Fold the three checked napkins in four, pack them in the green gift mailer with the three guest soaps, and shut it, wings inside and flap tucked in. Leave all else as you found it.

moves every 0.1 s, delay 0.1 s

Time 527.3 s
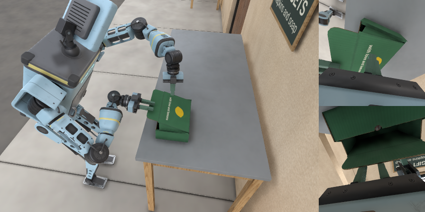C546 R497707451598511483517500599030e429724388 L522707475500597474600500500000e476644550

R503500508500498500500 L501500509500498500500 B500500491
R503500510 L500500511500498500500 B500500489
R503500511500498500500 L500500513500498500500 B500500487
R503500513500497500500 L501501516500497500500 B500500486
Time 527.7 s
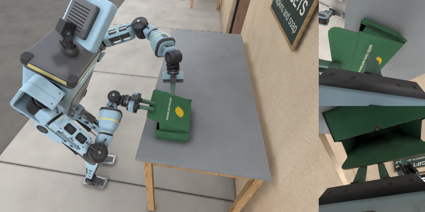C546 R497707451598511483517500599030e427724389 L522707475500597474600500499000e477644551

R503500514500496500500e506497506 L501501518500496500500e496496514 B500500484
R504500516500496500500e506497506 L501500520500496500500e496495516 B500500482
R504500517500496500500e506499509 L501499521500496500500e496497517 B500500480
R504500519500496500500e505499510 L500500522500496501500e496498518 B500500479
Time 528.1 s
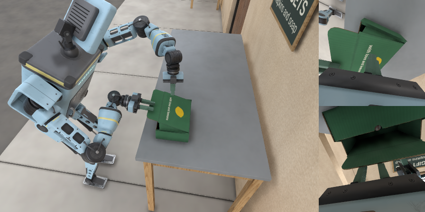C546 R497707451598511484516500599030e425724389 L522707475500597474600500500000e479642553

R504500519500496500500e505499510 L500501523500496501500 B500500478
R504500520501495500500e506499510 L501499523500496500500 B500500478
R504501520501495500500e506500510 L501500524500496500500 B500500478
R505500520500496500500e506499511 L501500524500495500500 B500500477
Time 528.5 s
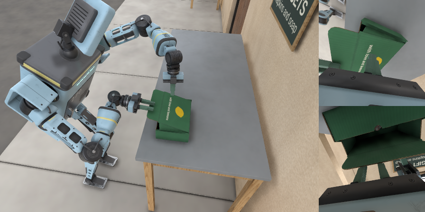C546 R497707451598511484516500599030e421723389 L522707475500597474600500500000e482642554

R505500521500496500500e506498511 L501500524500495500500 B500500477
R504500520500495500500 L500500524500496500500 B500500477
R504500519500495500500 L500501523501496500500 B500500478
R504500518500496500500 L501500522501496500500 B500500479
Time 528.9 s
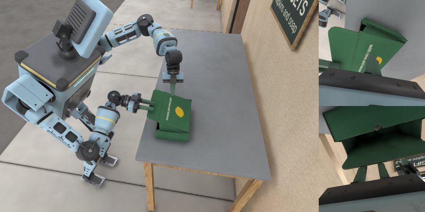C546 R497707451598511484517500599030e417723391 L522707475500597474600500500000e485641556

R504500517500496500500 L501500521500496500500 B500500480
R504501516500496500500 L501500520500496500500 B500500482
R504501515500497500500e506497506 L501500518500497500500 B500500483
R503500513500497500500 L500500516500497500500 B500500485
